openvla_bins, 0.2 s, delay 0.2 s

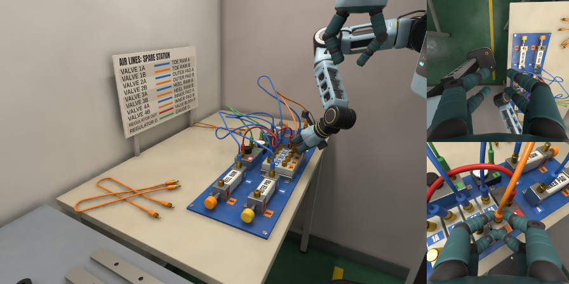R 314 19 975, -30 42 86, 87 -26 42, 7, tips 19 -10 130, 19 13 131, -19 5 130, -19 -4 130. L 271 -168 516, 2 92 40, -85 -20 49, 26, tips 18 21 131, 19 -21 131, -19 -21 131, -19 21 131. Base. Camera 495, -2 -92 -40

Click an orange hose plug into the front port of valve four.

128 128 128 128 128 128 0 128 128 128 128 128 128 128 128 128 128 128 128 128 128 128 128 128 128 58 128 128 128 128 128 128 128 128 128 128 128 128 128 128 128
